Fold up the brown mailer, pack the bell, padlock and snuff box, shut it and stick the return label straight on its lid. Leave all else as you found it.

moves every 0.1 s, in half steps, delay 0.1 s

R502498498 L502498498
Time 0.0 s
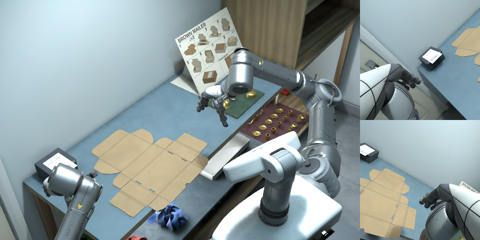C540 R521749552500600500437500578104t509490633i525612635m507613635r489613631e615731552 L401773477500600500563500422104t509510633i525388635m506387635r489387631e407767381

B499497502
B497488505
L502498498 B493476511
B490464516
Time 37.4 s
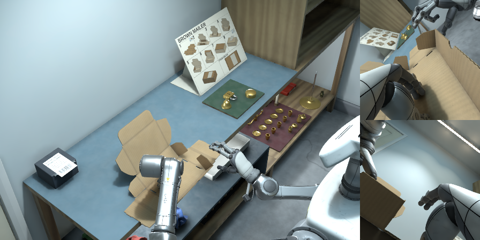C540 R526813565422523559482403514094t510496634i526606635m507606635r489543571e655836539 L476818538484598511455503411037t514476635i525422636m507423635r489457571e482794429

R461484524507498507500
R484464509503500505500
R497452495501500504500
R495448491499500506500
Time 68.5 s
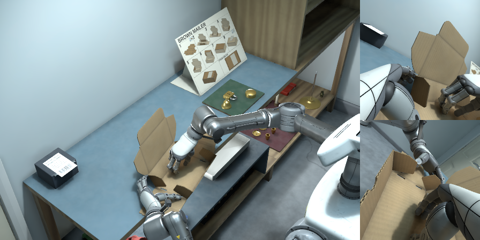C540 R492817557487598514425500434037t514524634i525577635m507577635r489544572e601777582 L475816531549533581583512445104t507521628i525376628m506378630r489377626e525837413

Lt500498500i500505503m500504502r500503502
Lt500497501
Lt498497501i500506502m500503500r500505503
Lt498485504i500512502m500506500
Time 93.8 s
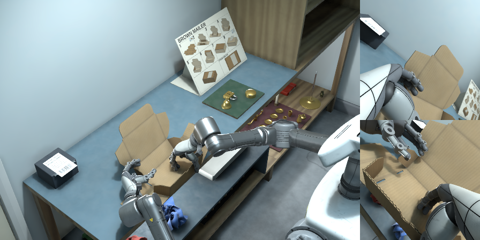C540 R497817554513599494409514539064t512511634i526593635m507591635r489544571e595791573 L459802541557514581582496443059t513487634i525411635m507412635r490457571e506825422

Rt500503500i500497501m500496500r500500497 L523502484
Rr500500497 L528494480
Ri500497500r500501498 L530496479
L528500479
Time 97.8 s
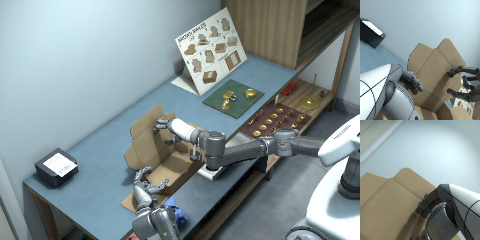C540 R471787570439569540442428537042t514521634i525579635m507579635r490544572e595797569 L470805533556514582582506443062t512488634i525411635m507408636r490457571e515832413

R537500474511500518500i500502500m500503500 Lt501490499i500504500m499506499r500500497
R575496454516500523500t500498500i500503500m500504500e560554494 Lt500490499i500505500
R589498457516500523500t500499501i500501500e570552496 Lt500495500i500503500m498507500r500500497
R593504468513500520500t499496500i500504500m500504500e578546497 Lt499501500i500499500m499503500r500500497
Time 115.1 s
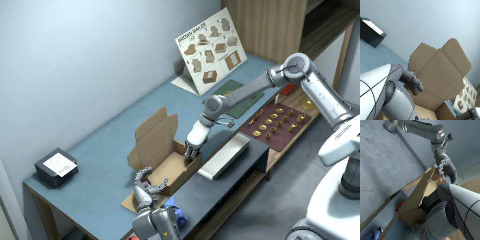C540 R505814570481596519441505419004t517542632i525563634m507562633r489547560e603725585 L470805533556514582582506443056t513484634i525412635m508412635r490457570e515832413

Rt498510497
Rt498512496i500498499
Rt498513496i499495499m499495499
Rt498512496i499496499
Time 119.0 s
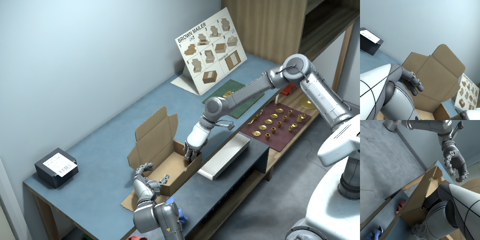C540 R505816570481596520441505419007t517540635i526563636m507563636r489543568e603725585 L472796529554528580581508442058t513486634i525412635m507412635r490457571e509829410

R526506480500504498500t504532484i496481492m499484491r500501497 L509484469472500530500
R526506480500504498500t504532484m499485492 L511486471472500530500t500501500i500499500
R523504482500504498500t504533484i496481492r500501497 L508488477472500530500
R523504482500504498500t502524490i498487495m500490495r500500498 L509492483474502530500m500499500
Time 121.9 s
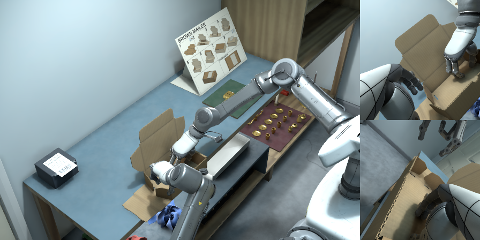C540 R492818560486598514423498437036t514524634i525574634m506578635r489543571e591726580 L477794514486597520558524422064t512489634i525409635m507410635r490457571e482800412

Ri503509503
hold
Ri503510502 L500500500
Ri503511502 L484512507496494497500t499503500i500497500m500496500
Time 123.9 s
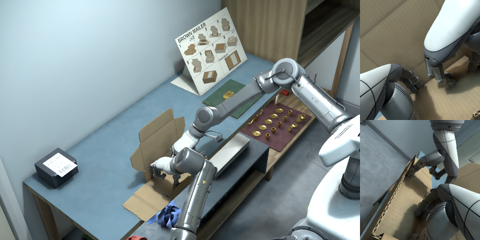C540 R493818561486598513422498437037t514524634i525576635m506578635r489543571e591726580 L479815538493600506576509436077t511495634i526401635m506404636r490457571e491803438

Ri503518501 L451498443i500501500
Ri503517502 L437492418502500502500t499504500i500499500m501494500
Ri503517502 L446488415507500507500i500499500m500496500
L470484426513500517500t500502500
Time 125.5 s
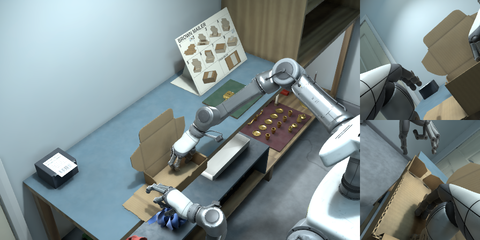C540 R493818561486598513423498437037t514523634i525576636m506578635r489543571e592726580 L474809505431560540552580469094t510504634i526394635m507394636r490457571e506826395

Ri504519501 L514524502520492534500e521514496
L512526502518492534500e516512501
L513526504518492536500e513510508
L495520519514496527500
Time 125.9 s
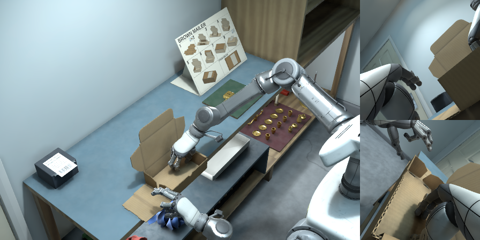C540 R493818561486598513422498437037t514524634i526577636m506578635r489543571e592726580 L476812506416535542531594484094t510504634i526394635m507394636r490457571e510829395

L464512540
Ri504519501 L459502539502500502500
Rt500501500 L476500520
Ri503520501
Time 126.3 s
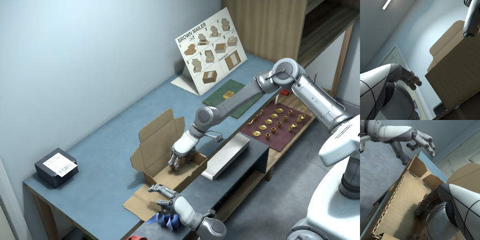C540 R493818561486598513422498437037t514524634i526577635m506578635r489543571e592726580 L470813512414529542526596487094t510504634i526394635m507394636r490457571e508828401

hold
hold
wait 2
Rt500499500 L498502498
Ri504520501
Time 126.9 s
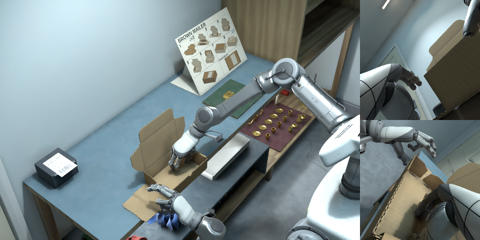C540 R493818561486598514422498437037t514525634i525577635m506578635r489543571e591726580 L470813512414529542526596487094t510504634i526394635m507394636r490457571e508828401

hold
hold
L498482498
Rt500499501 L497462495502500498500
L499450496507500493500
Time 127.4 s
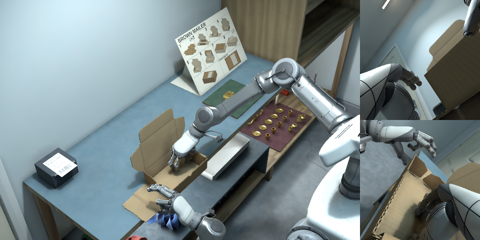C540 R493818561486598514422498437037t514524634i526577635m506578635r489543571e591726580 L470811512414529542526596487095t510505634i526394635m507394636r490457571e508827401

L500448500514502488500e496498513
Ri504520502 L507452507519504487500e497498520
L514462515519508485500t501495501
Rt500500499 L519476522519512487500
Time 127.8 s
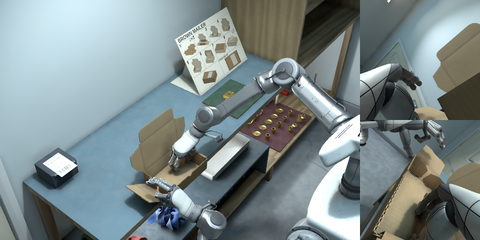C540 R493818561486598514422498437039t514524635i526580636m506578635r489543571e592726580 L471802513418532547534594496097t509508633i526394635m507394636r490457571e507827404

Ri503517501 L521486522518516491500t501494501
Ri503516501 L512496514511510494500
Ri503516501 L505500507
Rt500498500i503515501
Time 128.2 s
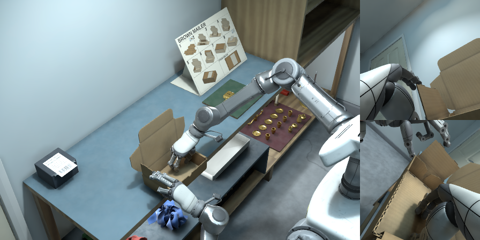C540 R493818560486598513422498437038t514525634i526580636m506578635r489543571e591726580 L475799517424532557540592502094t510504634i526394635m507394636r490457571e508828405

hold
Ri503514501
Rt500498500 L498500500500504500500t501496501i500502500m500501500
Ri503513501 L500504500498514500500t501495500i500505500m500504500
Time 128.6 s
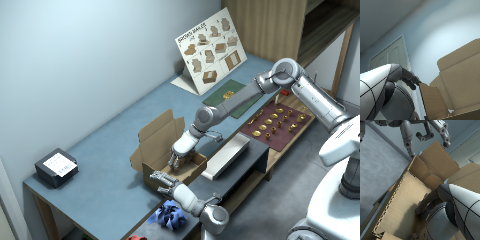C540 R493818560486598513422498437038t514525634i526580636m506578635r489543571e591726580 L475799517424532557540592501093t510503634i526394635m507394636r490457571e508828405

Rt500497500 L502510500494526499500t501494500i500506500m500506500
Ri502512501 L502514500492532501500i500505500m500508500
L502514500490534500500t501496500i500505500m500504500e459460446
Ri502511501 L504510503485528503500i500504500m500504500e457456458
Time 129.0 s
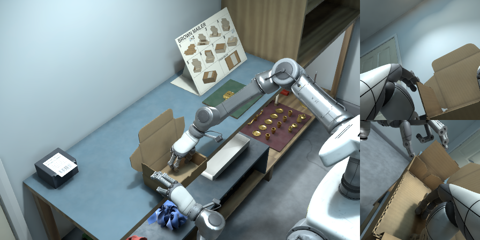C540 R493818560486598513422498437039t514523634i526580636m506578635r489543571e591726580 L476801517435535568538592490079t511496634i526401635m507401636r490457571e501822395

Rt500499500i501506501 L503502507483522507500t500488500i500505500m500505499r500500499
Rt500505500i500498500m500498500r500500499 L502500511480520511500t501478499i499510500m500510499r500500497
Rt501510499i500495499m500496499r500500497 L502498511478520510500t501478498i499511500m500510499
Rt501510498i500494499 L504498511478520512500t499491499i500506500m500504500r500500499
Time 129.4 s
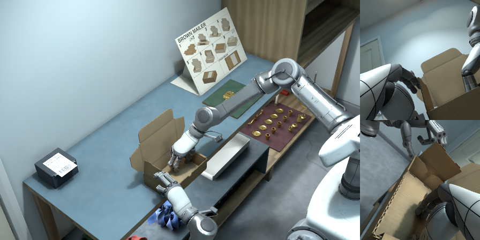C540 R492818560486598513423498437036t514525634i525579635m506577635r489543571e591726580 L476802519445540573530591472056t514480634i525408635m507409635r490457569e494814390

Rt499497500i501500500m501502500r500500501 L504498511478520510500t498505500r500500501
Ri501501501 L504500511477522506500t497517501i501496500m500494501r500500503
Ri501501502m500503501 L502502513474524499500t498510501i501501500m500501501
Rt499496501r500500501 L502502513474524497500t499508500i501498500m500499500
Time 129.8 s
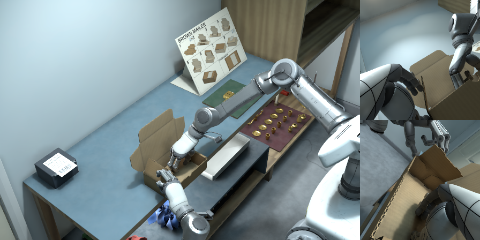C540 R492818560486598513423498437034t515527633i525577634m507577635r489543571e591726580 L477803521453549573519587454059t513485634i525410635m507409635r490457571e486804387

Ri502500502 L500500512474524496500t500502500e454424498
L500502512472522495500t499505500i502495500m500495500
Ri502501501 L500502512472522495500t500501500i502498500m500499500
L500504512473522493500t499503500i502495500m500496500
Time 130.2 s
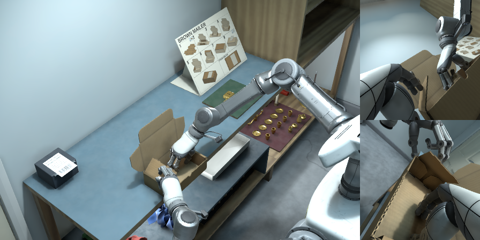C540 R492818560486598513422498437038t514524634i525577635m507578635r489543571e591726580 L478804523466564569513576436067t512490634i525407635m507408635r490457572e478788387

L498504512473518489500i501497500m500498500
L496504510472516487500
L496506510472516487500t500500499i500501500m500501500
L496506511472516487500t500499500m500501500
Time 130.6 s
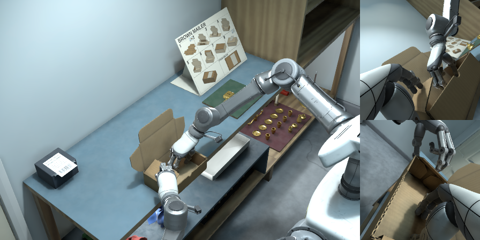C540 R492818560486598513422497437038t514523634i525578635m507578635r489543571e591726580 L478805525481578559508562422072t512492634i526403635m507406635r490457572e471771391

L496506511471516489500m500502500
L498506510469516491500t500497500i499505500m500503500
L499506508468516494500t500493500i499504500r500500499
L499508508466516496500t501483499i499508500m500507499r500500497
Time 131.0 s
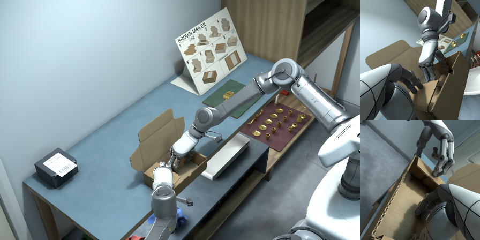C540 R492818560486598513422497437038t514523634i525577635m507578635r489543571e591726580 L478807526493590544503544410067t512490634i526407635m506408635r490457572e467750399

L499510508468516498500t501479498i499509500m500510499
L497508504475518504500t502475495i499513499m500515497r500500497
Ri502501502 L500508502482524509500t500486498i500507500m500510499r500500497
L502508502487528514500t500490498i500505499m500510499r500500497
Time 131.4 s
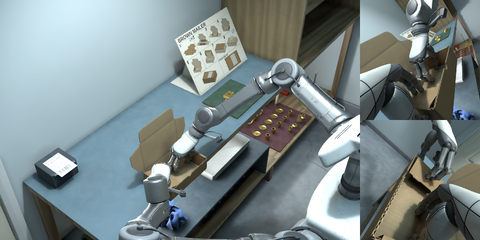C540 R492818560486598513422497437038t514523634i525578635m507578635r489543571e591726580 L477810526497596527490527404042t515475633i524420635m506414634r490457568e469730410

L504508503489530514500t500492499i500503500m500509500r500499497
L504510503489528514500t499492499i500504500m500509500
Ri502502500 L502510502489528514500t499491499i500503500m500508499r500499499
L502512500489530514500t500495499m500506499
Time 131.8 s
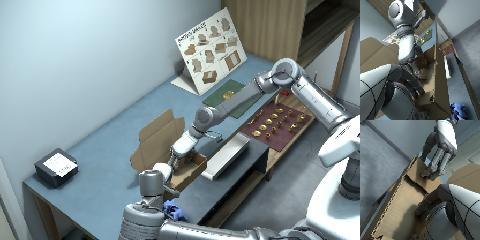C540 R492818560486598513422497437038t514523634i526577636m507578635r489543571e591726580 L477811526492597522468518407032t515471633i525424635m506421635r490456565e471721418

L503514496489530514500t500494499i500502500m500506499
L503514494489530516500t500493499i500503500m500506500r500500501
L503514494491528517500t499494499i500504500
Ri501501501 L499510494494522511500t499494499i500505499m500505499
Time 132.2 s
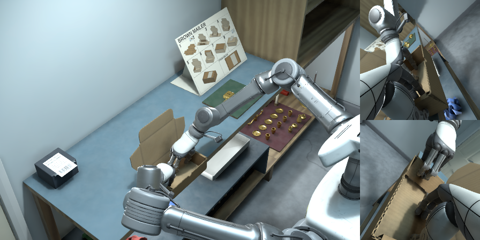C540 R492818560486598513422497437038t514523634i526578635m507578635r489543571e592726580 L477812525485597518448507415024t516466632i525426635m506425634r490456565e474716425

L497508491497518506500t499493498i500506499m500505499
Ri501500501 L495506491499516504500t499492498i500507499m500505499r500500499
L495504491502514502500t499493498i500507499m500506499
L497502493509508493500t498493498i500508498m500506498
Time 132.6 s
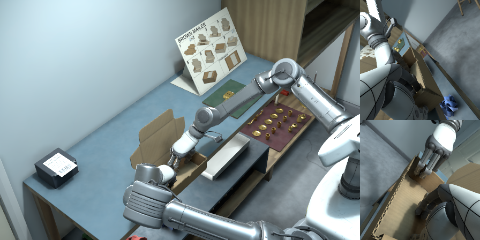C540 R492818560486598513422497437038t514523634i526578635m507578635r489543571e592726580 L476814523482597519437503423016t517460631i525428635m506428634r490456565e474716425

L497500493517504485500t498493498i499511497m500508498r500499499
L495498491522502481500t498491498i499511497m500508498
Ri501499501 L495498491522500481500t498490497i499511497m500508497e479572448
L495498493514498488500t498489497i499512497m500510497e487552461
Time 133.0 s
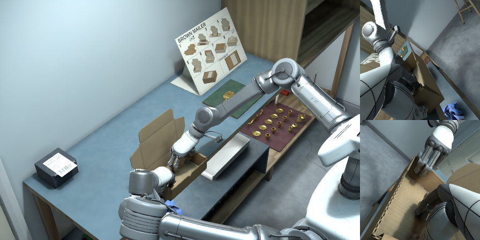C540 R492818560486598513422497437038t514523634i526578635m507578635r489543571e592726580 L476813523492595530435518426014t517459632i525429635m506429635r489455564e469728415

Lt498488496i498513497m500511496r500500499
Lt498488495i498514496m500513495
Lt498487495i498515496
Lt498485494i498515495m499513494r499500499
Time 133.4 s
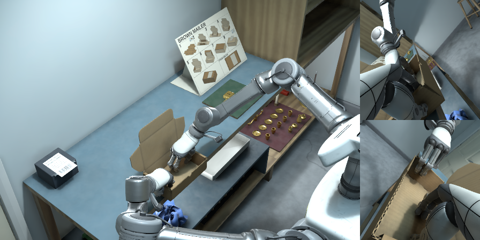C540 R492818560486598513422497437038t514523634i526578636m507578635r489543571e592726580 L475813523495594534437524426012t517458632i525430635m507430635r490455563e469731413

Lt498484494m499513494
Lt498483493m499513494r500499499
Lt498483493i498515495m499514494r500499499
Lt498481492i498516495m499515494r500499499
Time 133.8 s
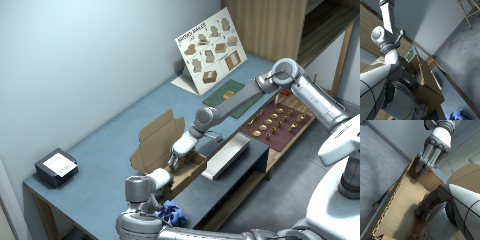C540 R492818560486598513422497437038t514523634i526578636m507578635r489543571e592726580 L475813523495594534437524426009t518457632i525432635m507432635r489454562e469731413

Ri501500500 Lt498480491i498516494
Lt498479491m500515494r500500499
Lt498480491i499513495
L502496498505500497500t497480491
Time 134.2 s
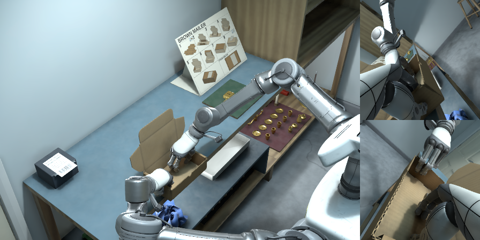C540 R492818560486598513422497437038t514523634i526578635m507578635r489543571e591726580 L475813523495594534437524426004t518456631i524436634m507435634r489454561e469731413

L502496498507500493500t497480491
L502496498507498493500t497479491
Rt500501500 Lt497479491
L502496500502500498500t497479491
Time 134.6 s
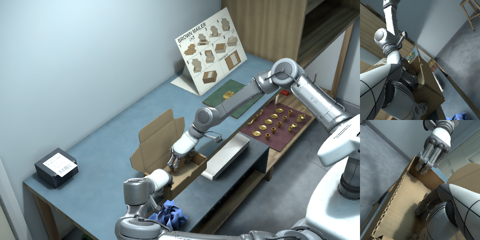C540 R492818560486598513422498437038t514523634i526577635m507578635r489543571e591726580 L475813523498593538438528427004t518456632i526436634m507435635r489454561e468734411

Lt497480490i498512495
Ri501500501 Lt497479490
Lt496479490
Ri501500502 Lt496480491
Lt496480491
L502496500500500500500t496480491
L504498503493500507500t496480491
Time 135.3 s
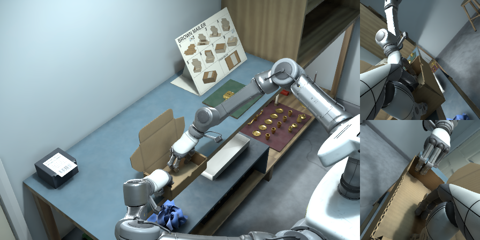C540 R492818560486598513422497437037t514524634i526577636m507578635r489543571e591726580 L475813523499592538438529427004t518456632i526436634m507435635r489454561e468734411

L506500503483500515500t496480491
L507504505477500518500t496480491
L507508507474500520500t495480491
L507510505474500522500t495479490i498511496
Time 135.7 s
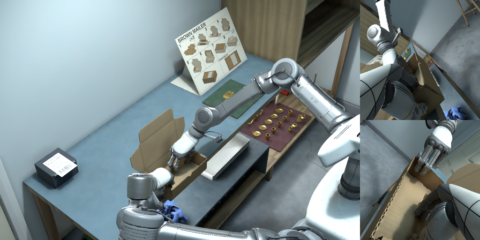C540 R492818560486598513422497437037t514524634i525577636m507578635r489543571e591726580 L476813523489596527435514425004t518457632i526437634m507436634r489454561e471722420

Ri501501500 L505514505474500522500t495480491i498510496m499510495
L504520503481500515500t494483493i498508498m499508497
Ri501501500 L502526500t494484494i499506498m500506498
L500530498t501482493m500506498
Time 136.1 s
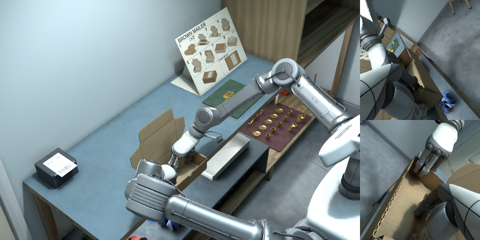C540 R493818560486598513422497437038t514524634i525578635m507578635r489543571e591727580 L476814523477596514435495424004t517458632i525438633m506438633r489454561e476712430

L498534498t501483494i499505498
L498528500t501484494m499505498
Lt501486495i499504499m499504499
Ri502500501 Lt500494498i500502500m500502500
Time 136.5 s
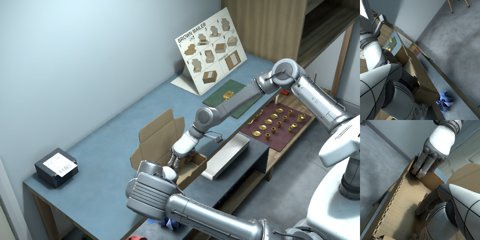C540 R492818560486598513422497437038t514524634i525578635m507578635r489543571e591727580 L476816523477596514435495424004t517459632i525438633m506438632r489454561e476714431

Lt500500499i501500500m501500500
Rt500499500 Lt500501500m501500500
hold
hold
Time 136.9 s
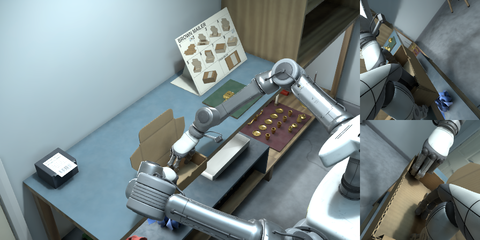C540 R492818560486598513422497437038t514524634i526578635m507578635r489543571e591727580 L476817524476596514435495424007t517461632i526437633m507438633r489453559e475715431

R508484499503500494500 Lt500498500
R509444495503502494500i501499501 Lt500497500i499500500
R509408493504502499500t500501500 Lt501497499r500501503
R521404494504500499500t500499500i499500500m500501500 L501508494t501496499
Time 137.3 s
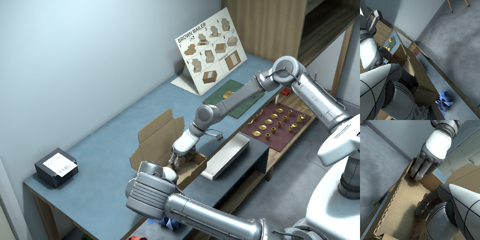C540 R493811560488598514422499438038t514523634i527578636m507578635r489543571e593717578 L476817524476596513435494425008t517462633i525437633m507438633r489453558e476714431

R548430504508488499500i499501499 Lt501496499
R570462518512476500500t500501500i499499499m500499500 L501508496t501496499r500500503
R575496523512472500500 L502502498t501496498
R564524519508476499500t500502500i500498500 L502494498t501495498m499501499
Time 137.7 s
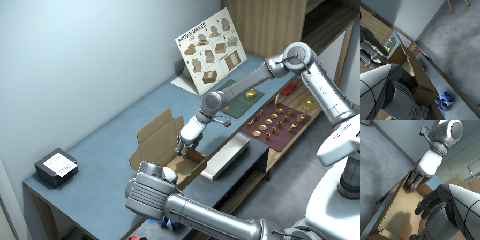C540 R504799562485597519429503430038t514523634i526577635m507578635r489543571e605708580 L476817524476596513435494424008t517460633i525437634m507437633r489454560e476714431

R537560510504486499500t501505500i500496500m500496500 L500488498r500501502
R514582502t501505500i500496500m500495500 L499484496
R504560499i500496500m500495500 L501488496i500502499
R503522496t500506498m500498499r500500499 Lm500502499
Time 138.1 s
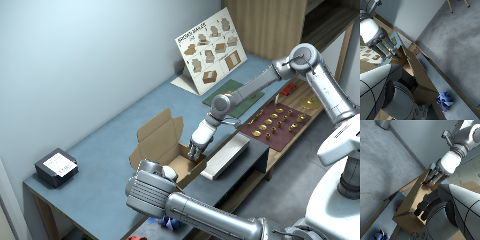C540 R510811564484597520435505424028t515528634i526573635m506573635r489543571e606717584 L476815523477596513435495424007t517460632i525436634m506437633r489454562e476712430

R503500496t500501500i500499500m500499500r500500501 Li501502499r501500500
Rt500504499i499498499m500498499r500500499 Lt500499500i500497501m500498501r501502510
Rt501512497i499494498m500493498r500500498 Lt501489497i499502500m500503500r500502507
Rt500500501i500498500m500499500r501500500 Lt502478491i498509497m499509496r500501502
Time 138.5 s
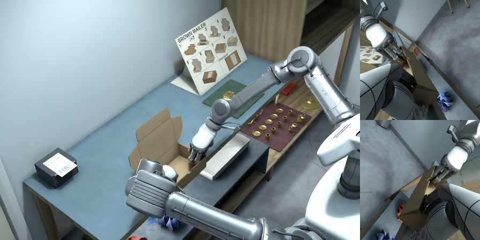C540 R510812564484596521435505424022t516532633i525570635m506571634r489543571e606717584 L476814523477596513435495424008t517459632i526435634m507436633r490456567e476712430

Rt500500501i501499501m500498501r500500501 Lt501484494i499509497m500509496
Rt499493502i501500502m500498502 Lt501485494r500500497
Ri500497501 Lt501485494r500500497
Ri500495500m500495500 Lt501482493i498510497m499510496
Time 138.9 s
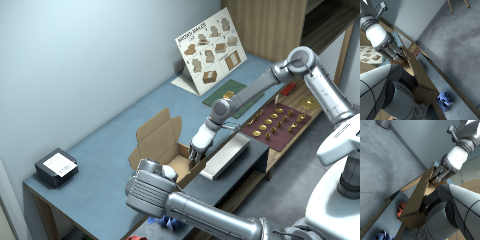C540 R510812564484597520435505424018t516533634i526568636m506567635r489543571e606717584 L476815523477596513435495424005t517457632i525436634m507437633r489456566e476712430

Ri500493500m500495500 Lt501482493r500499497
Ri500494500m500495500 Lt501481492i498511496r500499497
Ri500494500m501500500 Lt502480492i498512496m499511495
Rt501508498i499495498m500496498 Lt502479492m499512495r500499498
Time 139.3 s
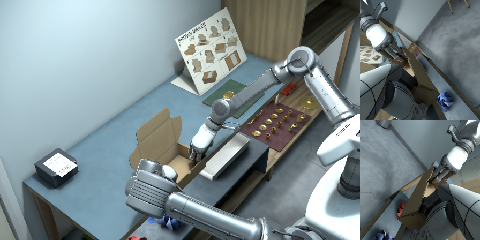C540 R510812564484597520435505424015t515531634i526562636m507562636r489543571e606717584 L476815523477596513435495424004t517457632i525436634m507437634r489455562e476712430

Rt502520494i498490495m499491495r500500497 Lt502479491
Rt503530489i496485493m499486493 Lt502477490i498514495m500513494r500499499
Rt502526489i496485494m499487493r500500497 Lt502476489i498515494m500514493
R498498502t502526489m499486493r500500497 L496498501500498500500t502476489m499514493r500499500
